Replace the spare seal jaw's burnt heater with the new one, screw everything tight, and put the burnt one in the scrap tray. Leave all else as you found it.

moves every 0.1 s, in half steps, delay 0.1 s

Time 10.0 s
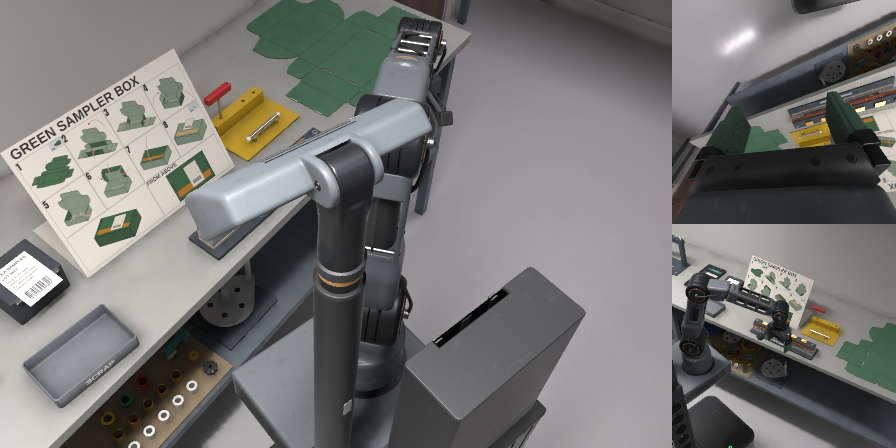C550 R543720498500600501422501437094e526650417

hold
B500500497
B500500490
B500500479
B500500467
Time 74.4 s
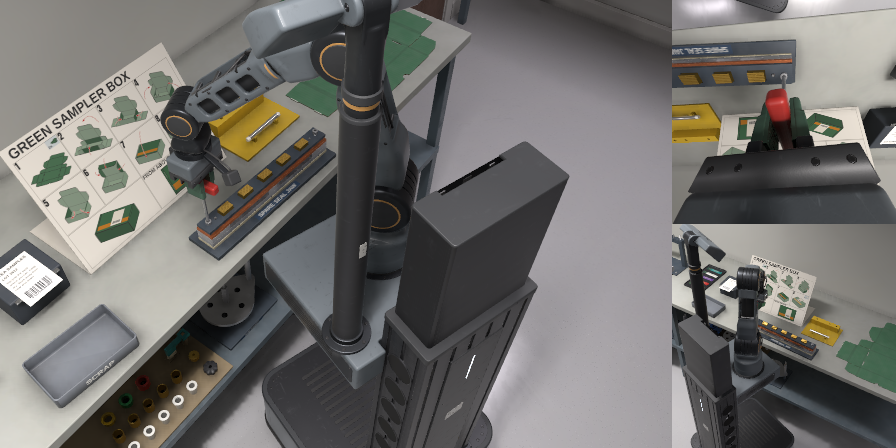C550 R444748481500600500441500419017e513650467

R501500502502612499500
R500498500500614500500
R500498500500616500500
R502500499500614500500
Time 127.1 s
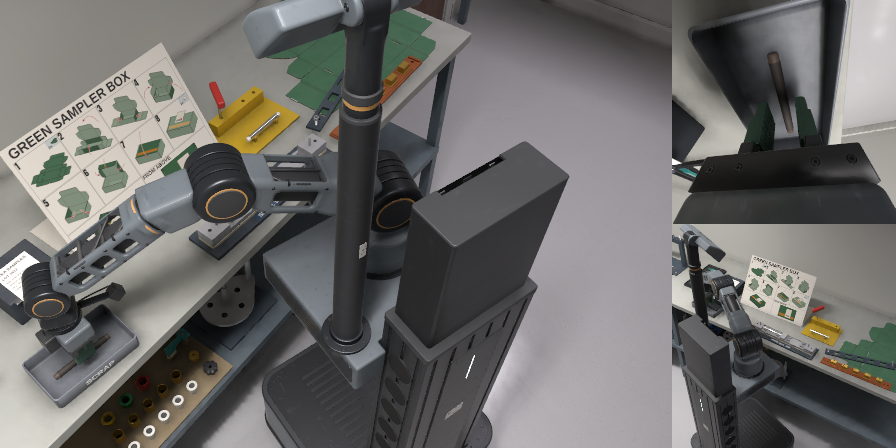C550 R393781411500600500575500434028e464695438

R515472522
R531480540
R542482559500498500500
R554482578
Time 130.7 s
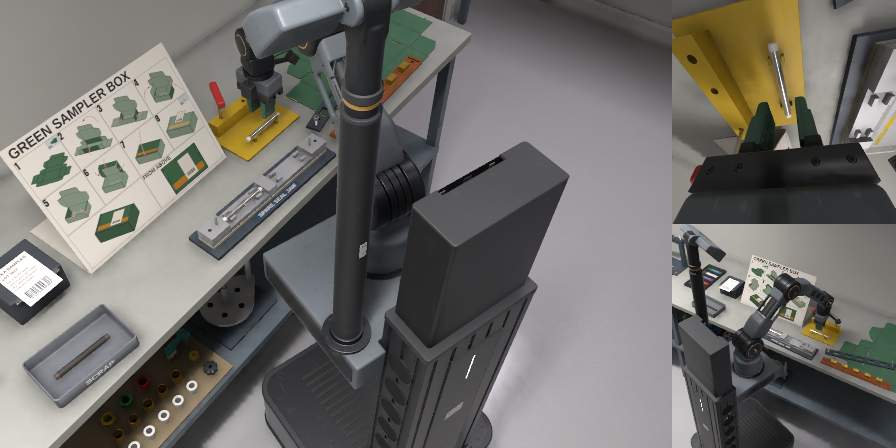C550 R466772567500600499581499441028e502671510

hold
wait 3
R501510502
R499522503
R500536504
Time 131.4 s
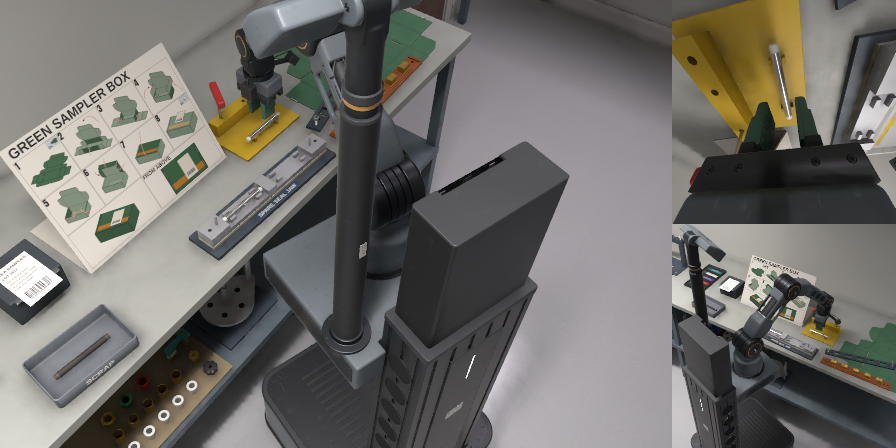C550 R466773567500600500581500441028e502671510

R501546502
R501546502
R500536500
R500524500
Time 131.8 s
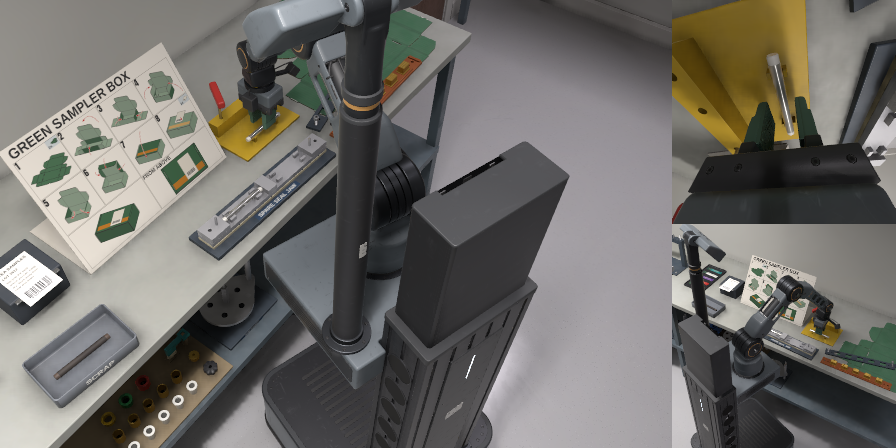C550 R466781568500600499581499441028e500676514

R500514500
R500506500
hold
hold
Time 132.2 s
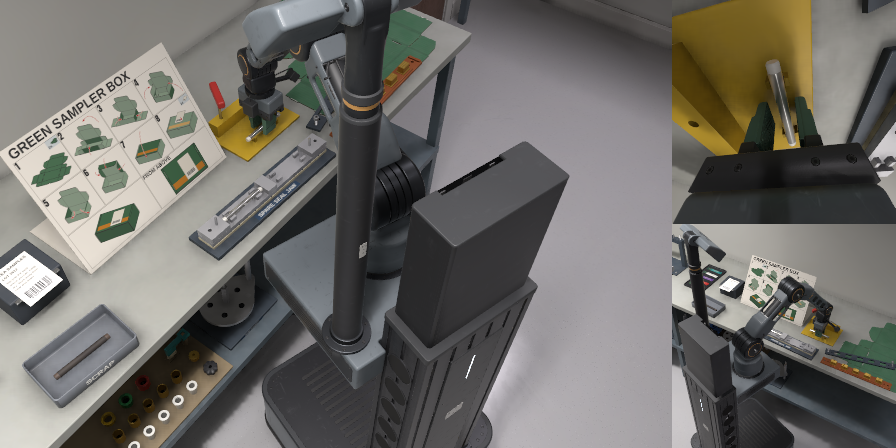C550 R466785568500600500580500441028e499678515

R500500500502500499472
hold
R500500500500500500500
hold
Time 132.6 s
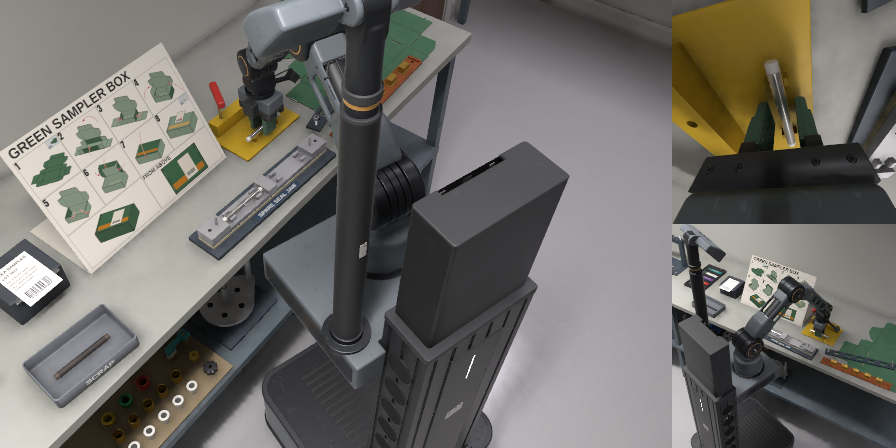C550 R466786568501600500580500441028e499678515

hold
hold
hold
hold
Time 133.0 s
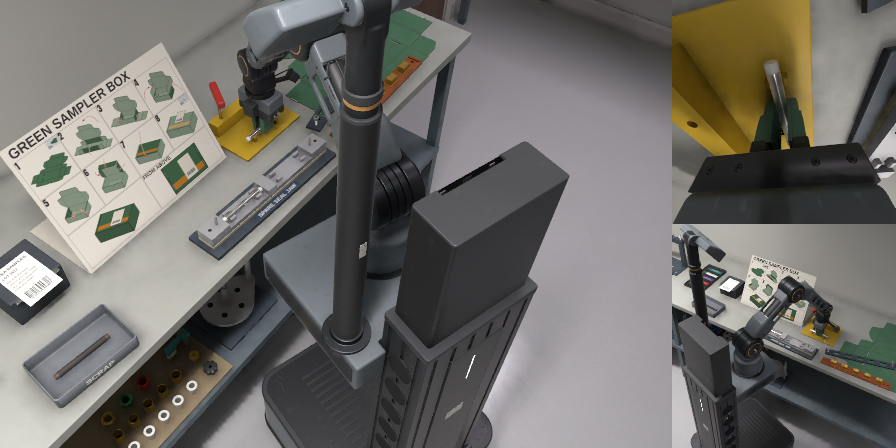C550 R466786568500600500580500441011e499678515

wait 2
R500490500
R500480500
R502468495499500503500
R507462484
R516458464497502503500
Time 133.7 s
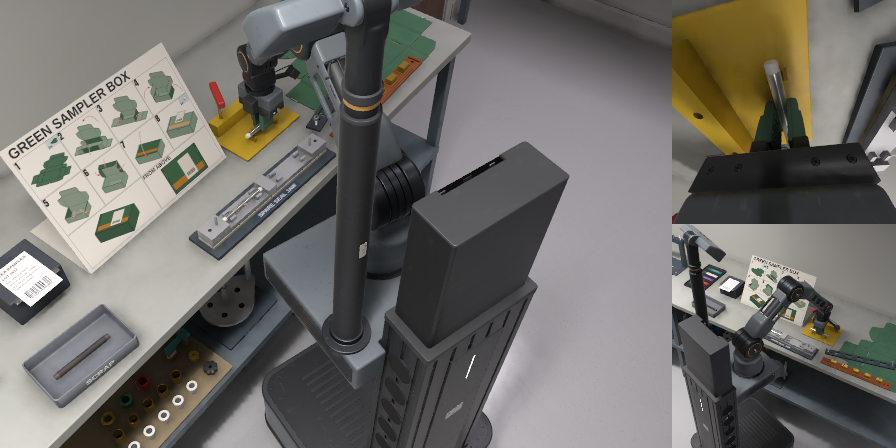C550 R466783568500600500580500441011e500675514

R526460440494502502500
R534464422493502503500
R537470413493502505500
R539476407493502505500
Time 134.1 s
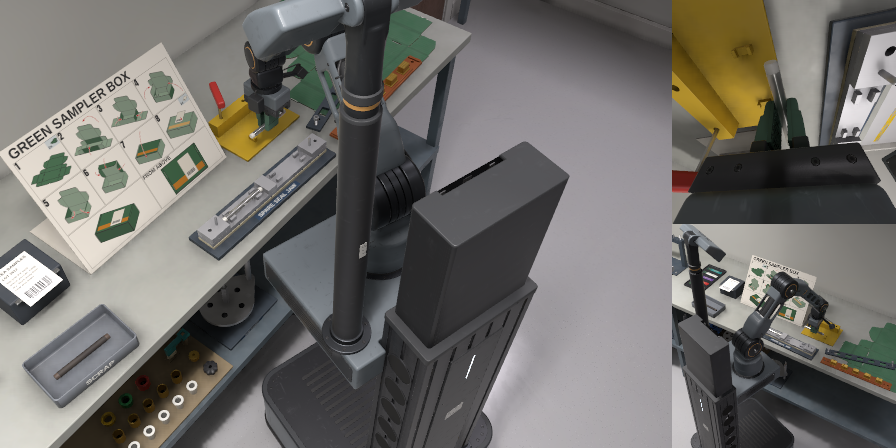C550 R471773556497600497580500440011e506665505

R538482410493502505500
R533490420493502503500
R529500433494502502500
R520510453494502502500
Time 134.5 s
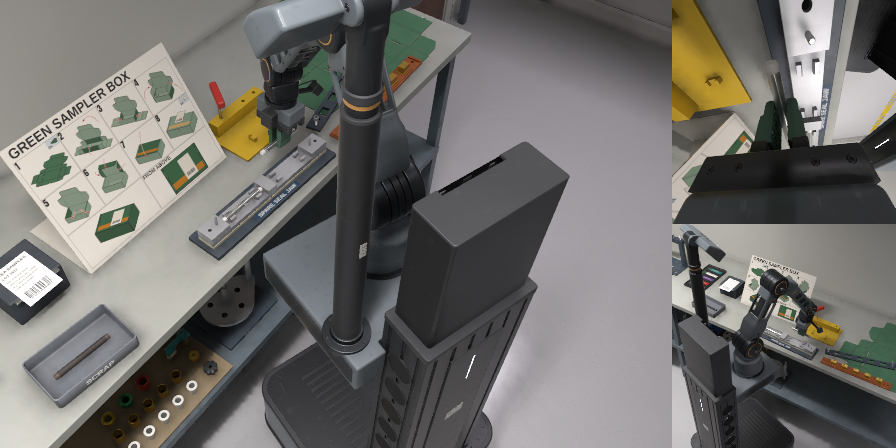C550 R479769537494600493579501438011e513657493

R511518474
R505518490498500501500
R501514497
hold
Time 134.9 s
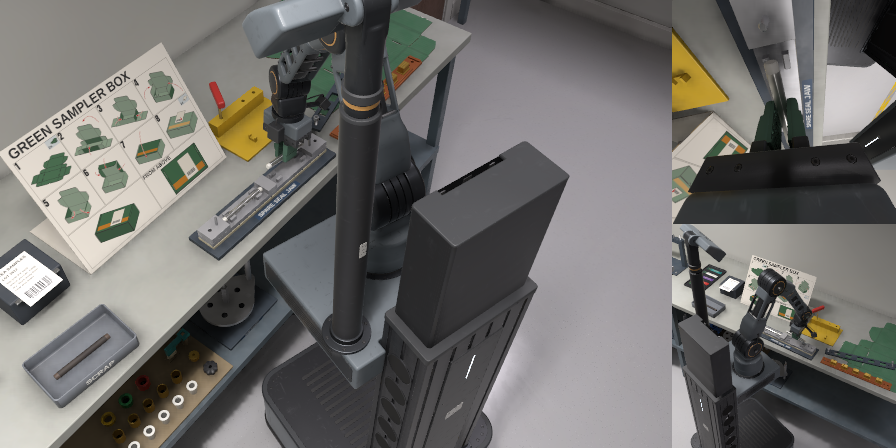C550 R482772531492599491578500438011e514656491

R500502500
hold
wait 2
R501508502
R501518502
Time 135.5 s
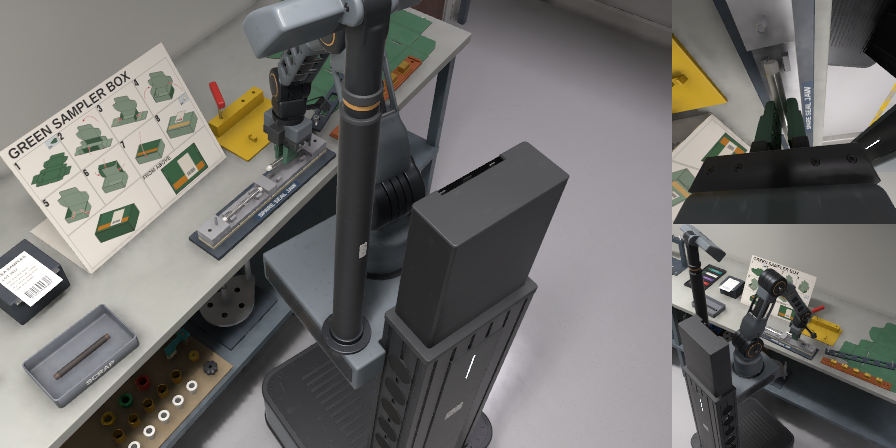C550 R482773530492599491578500438011e513656492

R501526502
R503526501
R503520503502500499500
R504512505505500496500
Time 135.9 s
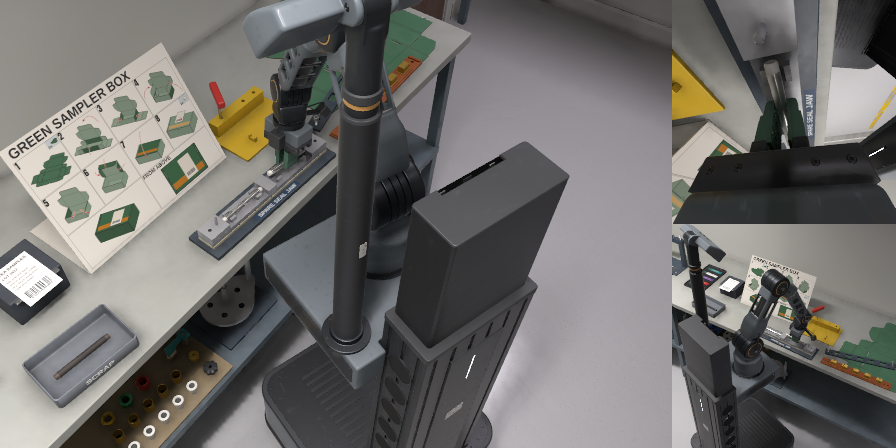C550 R482778531492599491578500438011e511658496

R503508503510500492500
R501508502512500491500
R501508502510500492500
R500504500509500494500
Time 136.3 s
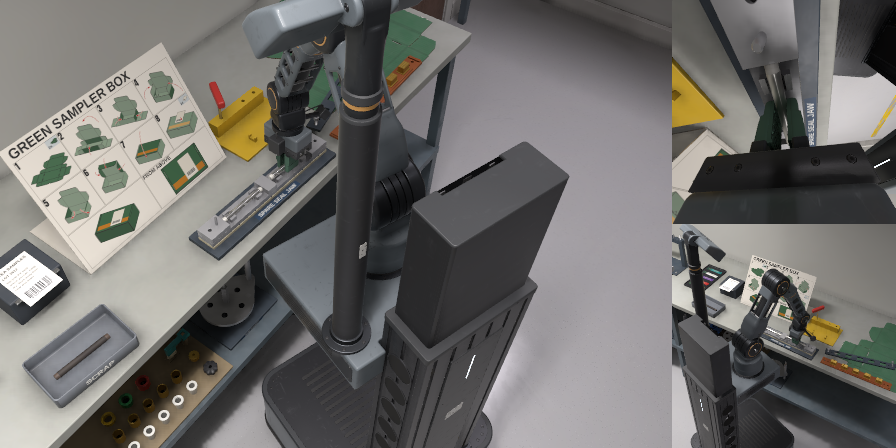C550 R483781531497600496578500438011e509659496

R498502501
R498500501502500499500
hold
hold
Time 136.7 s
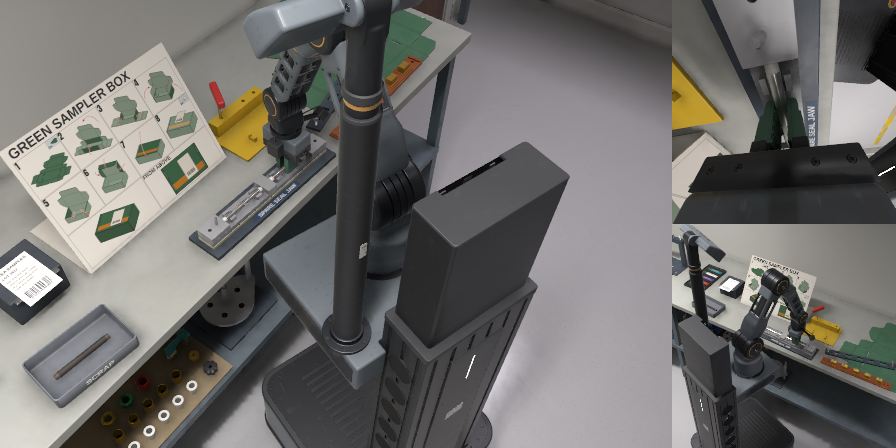C550 R483781531500600500578500438011e509659496

R498500501500500500515
hold
hold
hold
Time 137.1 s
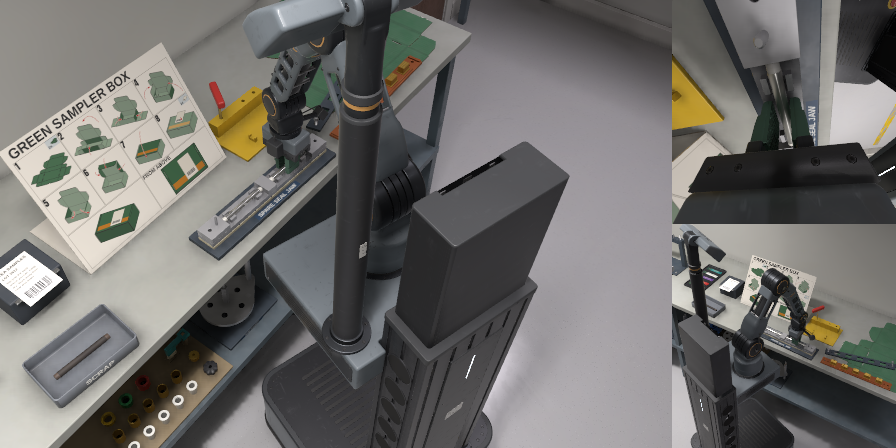C550 R483781531500600500579500438018e508659496

R502498499
R502490499
R502480499
R500464500
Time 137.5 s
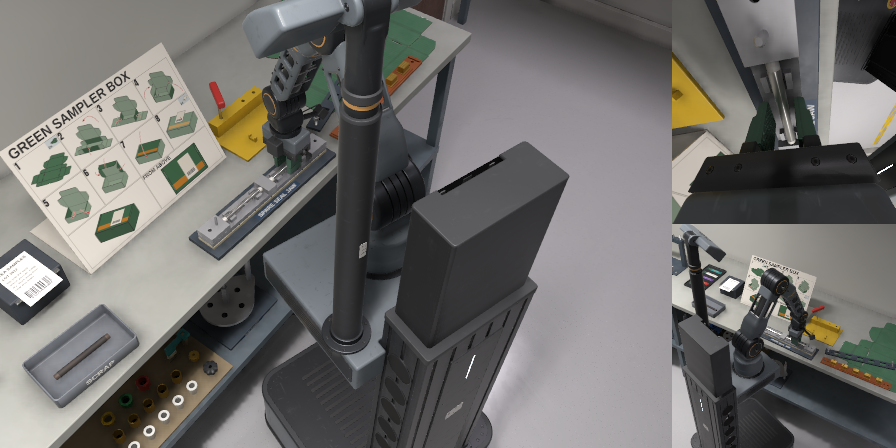C550 R483780531500600500578500438026e509659495

R500452500
R499454498
R499462498
R498474501
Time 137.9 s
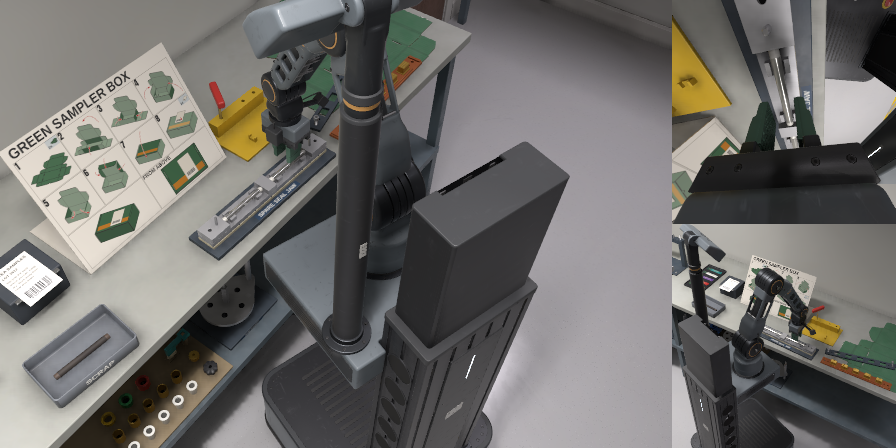C550 R483772531500600500578500438026e513655489

R499484503
R500494500
hold
hold
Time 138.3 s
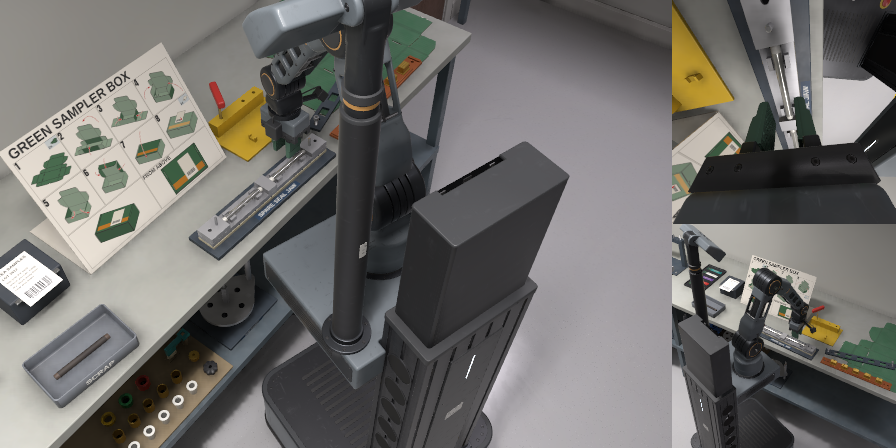C550 R483768531500600500578500438026e515653486

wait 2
R507500508500500500538
R514502518
R526502535
R539502551
